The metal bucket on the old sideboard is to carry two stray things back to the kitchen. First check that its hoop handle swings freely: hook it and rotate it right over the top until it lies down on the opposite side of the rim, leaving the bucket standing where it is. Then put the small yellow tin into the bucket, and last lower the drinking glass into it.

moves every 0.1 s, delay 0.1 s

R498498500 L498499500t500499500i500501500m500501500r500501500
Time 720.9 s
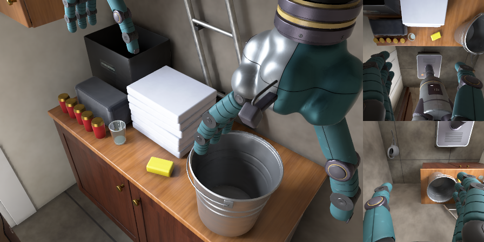C541 R535594332500600500425500567202t500381732i537616735m500616735r463616735e448465273 L445592457500600500574500433202t500620732i537383734m500383734r463383734e351468406

R496501505500503500500t500506500i500494500m500494500r500494500 L498501501500504500500t500494500i500506500m500506500r500506500
R493506514501509501500t500511500i500489500m500489500r500489500 L497504504500510500500t500488500i500512500m500512500r500512500
R489513525502517502500t500511500i500489500m500489500r500489500 L495507507500518500500t500489500i500512500m500512500r500512500
R486519533504524503500t500509499i500489499m500489499r500489499 L494510510500525500500t500491500i500511500m500511500r500511500
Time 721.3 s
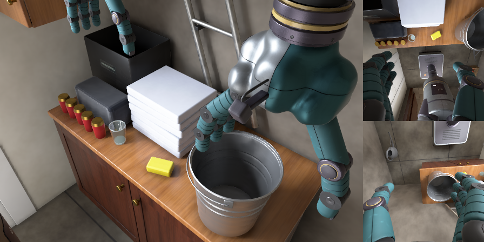C541 R533597336498600501432498573190t500389732i537607735m500607735r463607735e449465275 L444593458500600501567500425188t500610732i537393735m500393735r463393735e351469406

R484522538506531503500t500507499i500489499m500489499r500489499 L494511511500531499500t500493500i500511500m500511500r500511500
R483522539507536502500t500506500i500489500m500489500r500489500 L494511511499536499500t500494500i500511500m500511500r500511500
R482521538508537501500t500507500i500488500m500488500r500488500 L494511511500538500500t500494500i500511500m500511500r500511500
R482521536509537501500t500508500i500487500m500487500r500487500 L494511510500538500500t500493500i500511500m500511500r500511500
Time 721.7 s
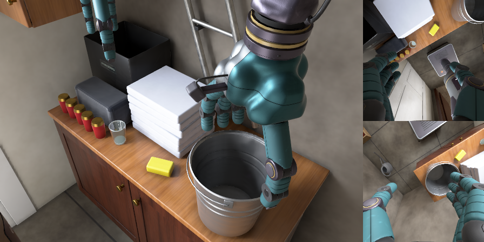C541 R527607352497600509476491597167t500398732i537593735m500593735r463593735e453467281 L443599463500600500522500402166t500602733i537408735m500408735r463408735e350471411

R483519533509536500500t500509500i500488500m500488500r500488500 L495510508500536500500t500491500i500511500m500511500r500511500
R485517531509534498500t500509499i500488500m500488500r500488500 L495509508500534500500t500491499i500511500m500511500r500511500
R486515528508532498500t500509499i500488500m500488500r500488500 L495508508500532500500t500491499i500512500m500511500r500511500
R486513525507528498500t500510500i500488500m500488500r500488500 L495507507500528499500t500491499i500505500m500505500r500505500
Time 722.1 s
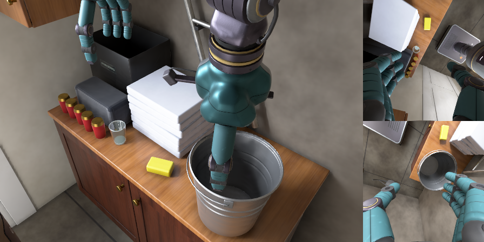C541 R521616367506598519529480594140t500409732i537577734m500577734r463577734e453466284 L441604467500600500467500406141t500591732i537422735m500422735r463422735e350474416

R487512522506524497500t500511500i500488500m500488500r500488500 L496506506500525499500t500490500i500505500m500505500r500505500
R488512521505523497500t500512500i500488500m500488500r500488500 L497505505501523500500t500489500
R489511520505522497500t500512500i500488500m500488500r500488500 L497505505501522500500t500499500i500501500m500501500r500501500
R490511520504521496500t500512500i500488500m500488500r500488500 L497505505500521500500t500494500i500505500m500504500r500504500
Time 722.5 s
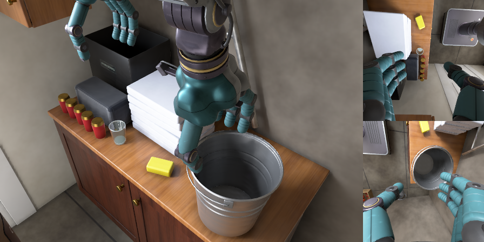C541 R517622376516597521559474577116t500420732i537564734m500564734r463564734e451465290 L440607469500600499436500423126t500582732i537427735m500427735r463427735e349476420

R489511519503520496500t500511500i500488500m500488500r500488500 L497505505500520500500t500497500i500501500m500501500r500501500
R490510520503520496500t500512500i500488500m500488500r500488500 L496505505501520500500t500498500
R490511519502519496500t500512500i500488500m500488500r500488500e479500552 L497505504501520500500t500492500i500502500m500503500r500503500
R490511519502519496500t500512500i500488500m500488500r500488500e473501559 L497504504500519500500t500497500i500499500m500499500r500499500
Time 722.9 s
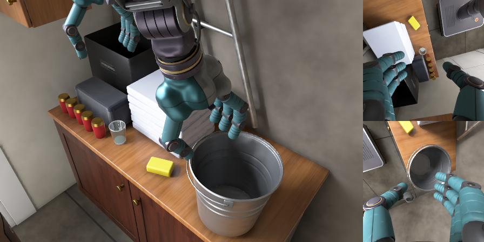C541 R514628385528594517581467549084t500435732i537547735m500547735r463547735e447464304 L439610472500600500413500452121t500578732i537429735m500429735r463429735e348478423

R491510519502519496500t500512500i500495500m500495500r500495500 L497504505500519500500t500498500i500498500
R491512522501521495500t500512500i500495500m500495500r500495500e466510566 L497506506500521499500i500498500
R489516525501524494500t500512500i500496500m500496500r500496500e466517571 L496508506500524500500
R487519528500526493500t500512500e470523570 L496508507500525500500
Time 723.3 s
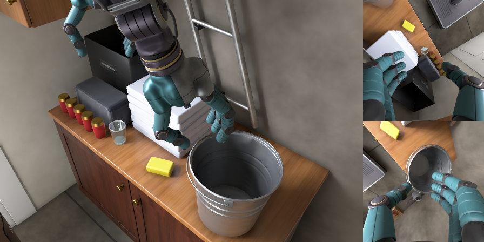C541 R511633393535593511589463525063t500448732i537539734m500539734r463539734e435466328 L439612474500600499403500477118t500575732i537428735m500429735r463429735e347480427

R488523530500526493500t500501500i500499500m500499500r500499500e477529566 L496508508501526500500
R489527530500525494500t500501500e480536565 L496509508501526499500
R491525523500520495500t500505500e483534555 L497508506500521499500
R494520514501513497500t500505500e488526540 L498506505500515500500
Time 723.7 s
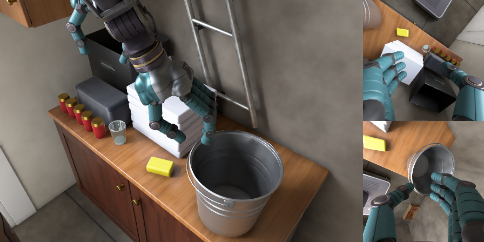C541 R506644405544590493589455489053t500455732i537536734m500535734r463535734e425478355 L437617478500600500402500518118t500575732i537428735m500428735r463428735e346484431

R497512505501506498500t500505500e494515522 L499502501501508500500
Rt500504499i500497500m500497500r500497500e499506508
Rt500501500i500499500m500499500r500499500 L500497497
R500498497502499501500t500501500i500501500m500501500r500501500
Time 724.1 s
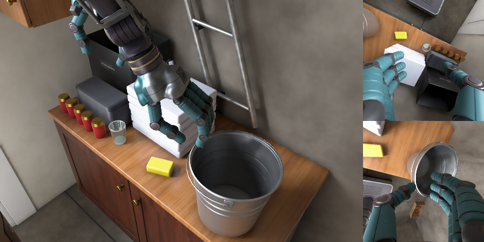C541 R504650409546588486585452477046t500461732i537535734m500535734r463535734e421485367 L436619480500600500405501532118t500575732i537428735m500428735r463428735e346485433

Ri500501500m500501500r500501500
hold
hold
hold
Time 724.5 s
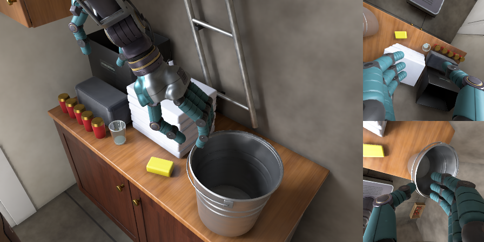C541 R504650409546588488585453477046t500461732i537535734m500535734r463535734e421484366 L436619480500600500405500532118t500575732i537428735m500428735r463428735e346485433

hold
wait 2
R501497497 L500497497
L500496496
hold
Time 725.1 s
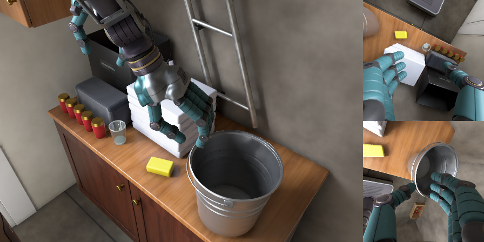C541 R505650408545588488585453477046t500462732i537535734m500535734r463535734e422484365 L436619480500600500405500531118t500575732i537428735m500428735r463428735e345485432

hold
hold
R499508499
R499520498
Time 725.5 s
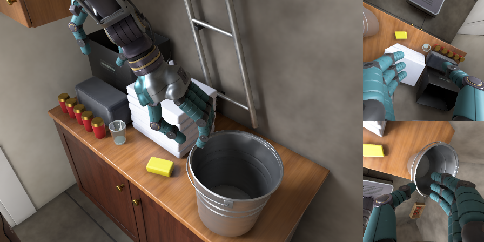C541 R505649408545588488585453477046t500462732i537535734m500535734r463535734e422484365 L436618480500600500405500532118t500575732i537428735m500428735r463428735e345484432

R499532498
R498538498
R499539498
R502534497
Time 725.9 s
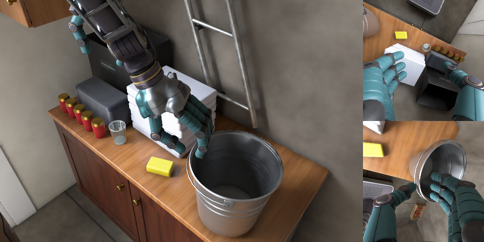C541 R504662408545588487585453477046t500462732i537535734m500535734r463535734e421492375 L436619480500600500405500531118t500575732i537428735m500428735r463428735e345484432

R507522496 L500498498
R510509495
R507493496
R502483497
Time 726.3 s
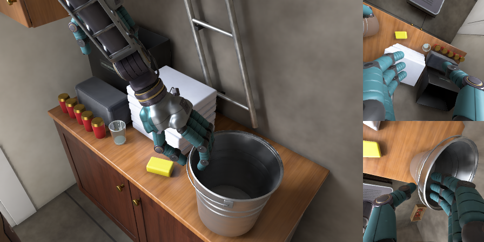C541 R506673407546588487585453477046t500462732i537535734m500535734r463535734e421501382 L436619480501600500405501532118t500575732i537428735m500428735r463428735e345484432

R500477499
R500478498t500501500
R502477498
R504477498e510488486
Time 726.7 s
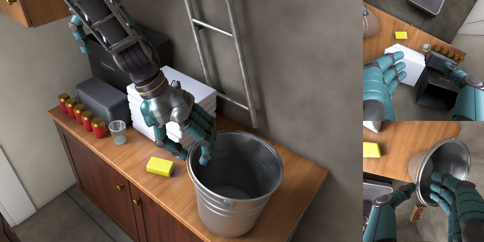C541 R507665407545588488585453477046t500461732i537535734m500535734r463535734e422495376 L436619480500600500405500531118t500575732i537428735m500428735r463428735e345484432

R510476496500500501500e519487482
R515477494500500503500
R519478493501500504500
R520480493501501505500t500501500
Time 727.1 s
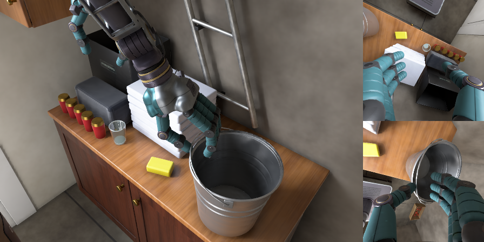C541 R511656406544589489586454477045t500462732i537535734m500535734r463535734e427488368 L436619480501600500405501532118t500575732i537428735m500428735r463428735e345484432

R518483493501501506500
R515486494501500505500
R509491496
R503496499501500501500
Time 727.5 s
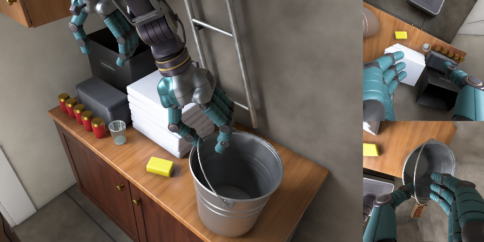C541 R517650404538592489589461476045t500462732i537535734m500535734r463535734e440483357 L436619480500600500405500531118t500575732i537428735m500428735r463428735e345484432

hold
hold
hold
R500498498
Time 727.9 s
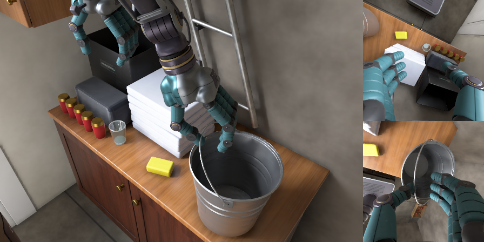C541 R519648404536593490590462476045t500462732i537535734m500535734r463535734e441482355 L437619480500600500405500532118t500575732i537428735m500428735r463428735e345484432

R502496497501500501500t500506500i500495500m500495500r500495500
R507492496501500505500t500511500i500489500m500489500r500489500
R514487495502500509500t500503500i500499500m500499500r500499500
R522483492503500512500t500502498i500501499m500502499r500502499
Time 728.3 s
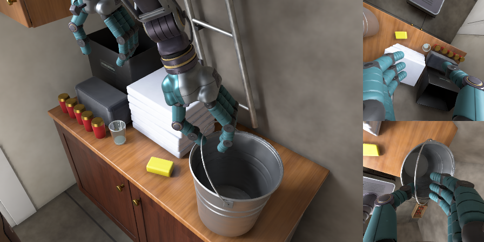C541 R520647403534593491590465476035t500467732i537530735m500530735r463530735e444482352 L436619480501600500405501532118t500575732i537428735m500428735r463428735e345484432

R531482489504500513500t500507496i500500498m500500498r500500498
R539485487504500513500t500515494i500494498m500493498r500493498
R543490487504500512500t500515494i500493498m500493498r500493498
R543497487504501511500t500513496i500492498m500492498r500492498
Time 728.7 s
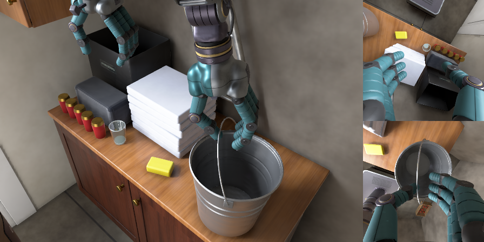C541 R531641400518598494595481475025t500475729i537528733m500528733r463528733e462483338 L436618479501600500405500531118t500575732i537428735m500428735r463428735e345484432

R540502488504501510500t500508498i500493499m500493499r500493499
R536507489504500508500t500506499i500494499
R531510490503500505500t500505500i500495500m500495500r500495500
R525512491502500503500m500496500r500496500
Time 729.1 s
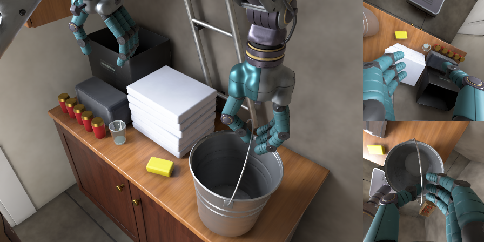C541 R548642396503600498597497474004t500487725i537519731m500519731r463519731e478492332 L437619479501600500405500532118t500575732i537428735m500428735r463428735e345484432

R520513493t500486507i500506503m500505503r500505503
R516515495i500506503m500506503r500506503
R515516495
R514517495
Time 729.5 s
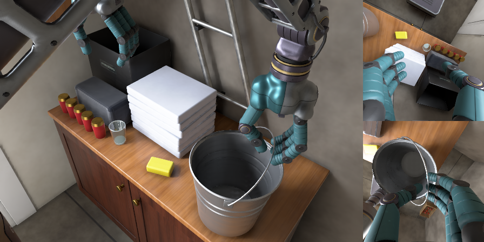C541 R557647393499600499597501474009t500483728i537520733m500520733r463520733e486501332 L437618479500600500405500532118t500575732i537428735m500428735r463428735e345484432

R515518495
R515517495
R515517495
R514517495
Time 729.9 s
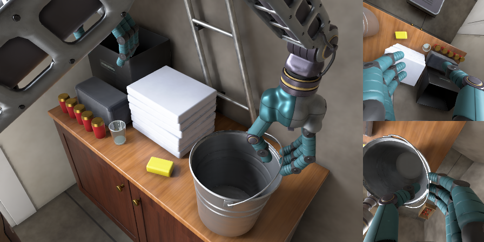C541 R565656391499600499597501474019t500475731i537522734m500523734r463523734e491508333 L437619479500600500405500531118t500575732i537428735m500428735r463428735e345484432

R510518496
R506518497
R502519499
R500519500
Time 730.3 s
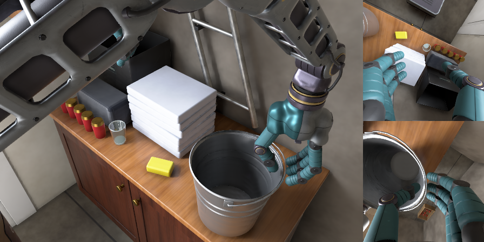C541 R570665390499600499597501474020t500475731i537523734m500523734r463523734e496515334 L437619479500600500405500531118t500575732i537428735m500428735r463428735e345484432

R499519499
R499517499
R498512499m500499500
R499503500
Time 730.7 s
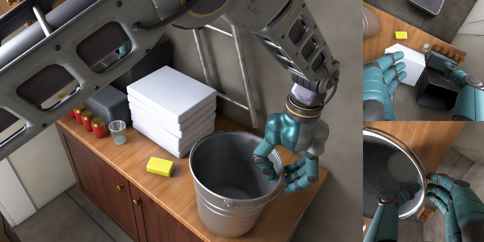C541 R571673390500600500597500474020t500475731i537523734m500524735r463523734e498520336 L437619479500600500405500532118t500575732i537428735m500428735r463428735e345484432

hold
hold
hold
hold
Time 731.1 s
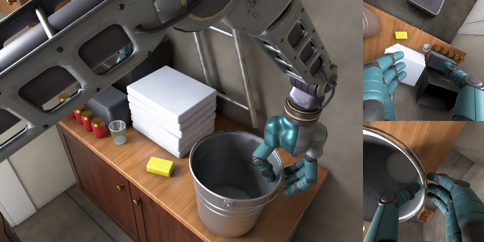C541 R570675390500600500597500474020t500475731i537523734m500523734r463523734e498520336 L437618479500600500405500531118t500575732i537428735m500428735r463428735e345484432

hold
R497498501
hold
hold
hold
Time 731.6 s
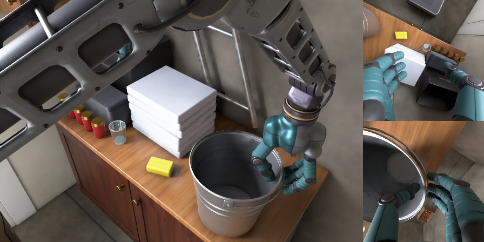C541 R570675390500600500597500474019t500475731i537523734m500523734r463523734e498520337 L437619479500600500405500531118t500575732i537428735m500428735r463428735e345484432

R500498499t500497500i500503500m500503500r500503500 L499505493
R501498499t500491500i500509500m500508500r500508500 L500513485
R502498499t500486500i500513500m500513500r500513500 L503522476
R502497499t500483500i500516500m500516500r500516500 L506529471
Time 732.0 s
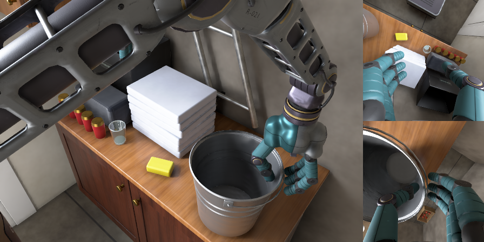C541 R571675390500600500597500474030t500470732i537528734m500528734r463528734e498520337 L437623475500600500405500531118t500575732i537428735m500428735r463428735e346484432

R501490499t500487500i500512500m500513500r500513500 L509537467
R499481499 L513542466499501500500e525517511
R499473500m500503500 L516546467e530522513
R499469500 L519547469499500500500
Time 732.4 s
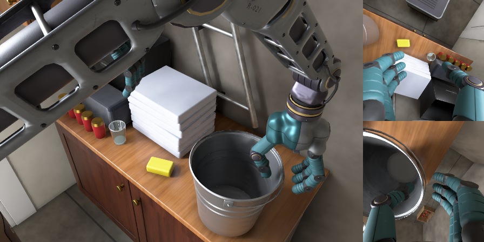C541 R571672390500600500597500474058t500456732i537542734m500542735r463542734e497519336 L442638463499600500405500532118t500575732i537428735m500428735r463428735e353487434

R498461498 L521547472
R498453495 L524547474
R497449484 L526548477
R496449471e492474475 L528548481500501498500
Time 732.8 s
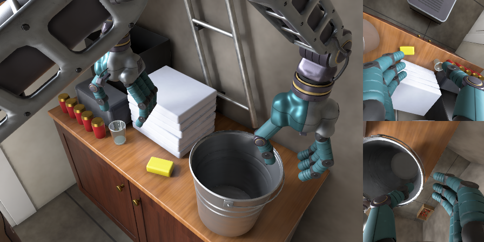C541 R571654388501600501597499474060t500455732i537542734m500543735r463543734e493509332 L453662450498600498405499531118t500575732i537428735m500428735r463428735e370498437

R495451460 L530548485
R495454456 L531548487500500498500
R494456455 L531549491500500498500
R494457454 L529548495
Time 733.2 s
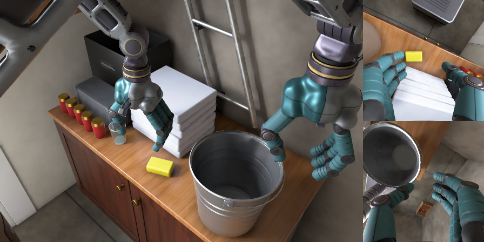C541 R570634372502600501597498475060t500455732i537542734m500543735r463543734e486494318 L466684443497600497405498531118t500575732i537428735m500428735r463428735e389513439

R494458454 L525543498
R494459453 L519537499
R494459452 L511527501
R494460453 L505518501501500497500
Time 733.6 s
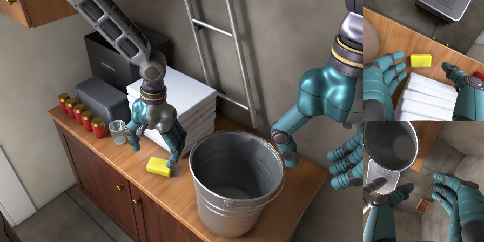C541 R568617352502600501597498475060t500455732i537542734m500543735r463543734e478483303 L476703441497600496405498532118t500575732i537428735m500428735r463428735e403531439

R494465458 L501507502
R495471465 L499501502
R497479475
R498486483
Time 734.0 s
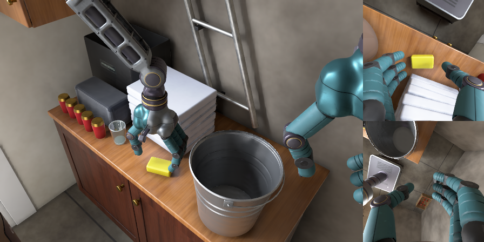C541 R566603336502600501597499474060t500455732i537542734m500543735r463543734e470476291 L477706441498600497405500532118t500575732i537428735m500428735r463428735e405535439

R498493492
hold
R498498500 L499498500
hold
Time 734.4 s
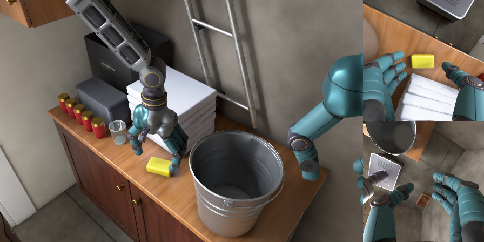C541 R566601333501600500597499474060t500455732i537542734m500543735r463543734e469475289 L478706442499600497405500532118t500575732i537428735m500428735r463428735e405535439

hold
hold
L498498501
R497497500 L497498502
hold
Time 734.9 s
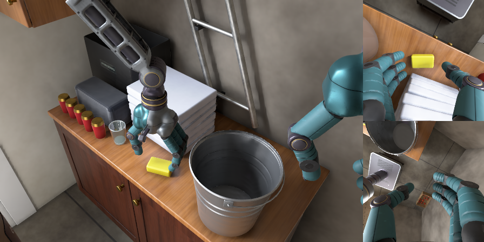C541 R566601333500600500597500474060t500455732i537542734m500543735r463543734e469475289 L477706442499600497405500532118t500575732i537428735m500428735r463428735e404535439

hold
R498498500
hold
L499500500t500497500i500503500m500503500r500503500
L499505499i500501500m500501500r500501500
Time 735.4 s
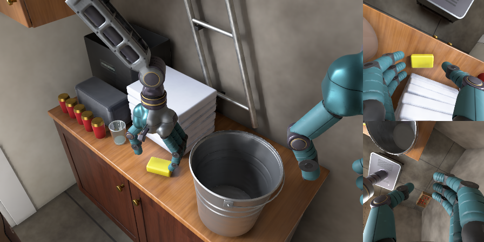C541 R566601333500600500597500474060t500455732i537542734m500543735r463543734e469475289 L477706442499600497405500532118t500575732i537428735m500428735r463428735e404535439

L500512498t500492500i500504500m500504500r500504500
L502520498t500499500i500501500m500501500r500501500
L502525498t500494500i500504500m500504500r500504500e509526502
L501526498t500502500i500501500m500501500r500501500
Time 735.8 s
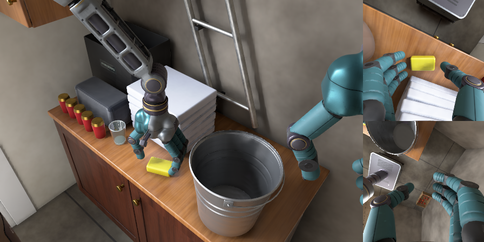C541 R566601333501600500597499474060t500455732i537542734m500543735r463543734e469475289 L478713442498600496405499532110t500570732i537431735m500431735r463431735e406539439

L500524499t500502500i500499500m500499500
L499518499i500499500m500499500r500499500
L498512500
R498498500 L498506500
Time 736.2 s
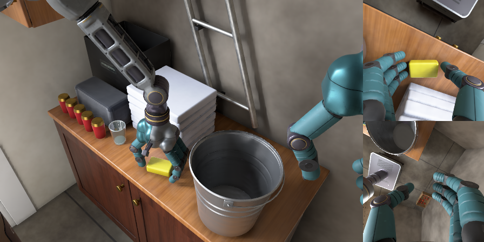C541 R566601333501600500597499474060t500455732i537542734m500543735r463543734e469475289 L478723441498600496405499531111t500571732i537432735m500432735r463432735e410548440

hold
hold
hold
hold
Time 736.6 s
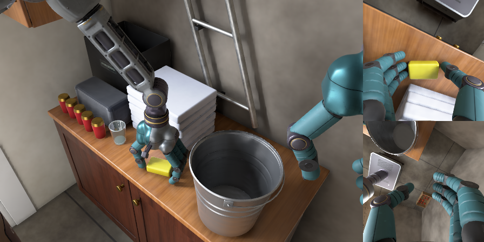C541 R566601333500600500597500474060t500455732i537542734m500543735r463543734e469475289 L478725441499600497405500532111t500571732i537432735m500432735r463432735e410549440

Lt500497500i500503500m500503500r500503500
L499498500t500492500i500508500m500508500r500508500
Lt500499500i500501500m500501500r500501500
Lt500494500i500502500m500502500r500502500
Lt500498500i500502500m500502500r500502500
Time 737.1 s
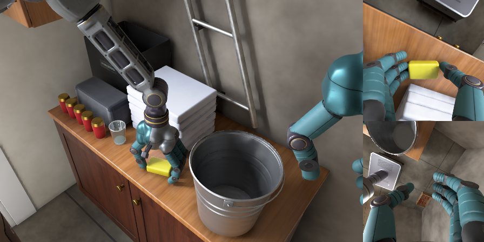C541 R566601333500600500597500474060t500455732i537542734m500543735r463543734e469475289 L478725441499600497405500532103t500567732i537436735m500436735r463436735e410549439

Lt500495500i500505500m500505500r500505500
Lt500495500i500505500m500505500r500505500
Lt500500499i500505500m500505500r500505500
Lt500495499i500502499m500502499r500503499
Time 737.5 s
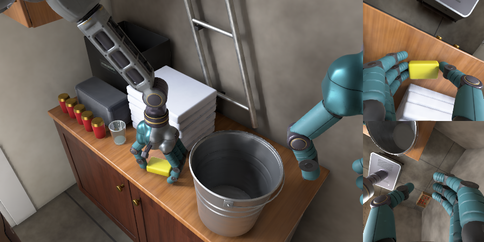C541 R566601333500600500597500474060t500455732i537542734m500543735r463543734e469475289 L478724441499600497405500532097t500564732i537440735m500439735r463439735e410549440

Lt500487498i500504499m500505499r500505499
Lt500480497i500507499m500508499r500508499
Lt500482498m500509499r500509499
L499496499t500482498i500506500m500513499r500512499
L499488500500499500500t500485498i500502500m500512499
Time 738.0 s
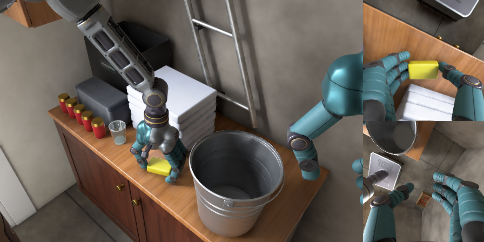C541 R566601333500600500597500474060t500455732i537542734m500543735r463543734e469475289 L478725441499600497405500531094t500561731i537447734m500438734r463439734e410549440

L499477500500498500500t500487499r500511499
L499463499500492500500t500489499i500498500m500510499r500510499
L498451497500485500500t500490499
L498441494500478500500t500490499i500497500r500509499
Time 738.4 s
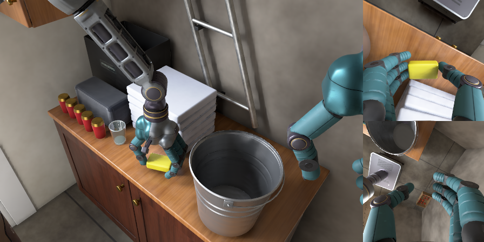C541 R566601333500600500597500474060t500455732i537542734m500543735r463543734e469475289 L478718441499600497404500529094t500561732i537450734m500438735r463438735e408542439

L498437490500473501500t500491499m500509499
L498436485499469501500
L498437480499466502500e490455477
L499439474499464502500t500489499m500510499e492458473
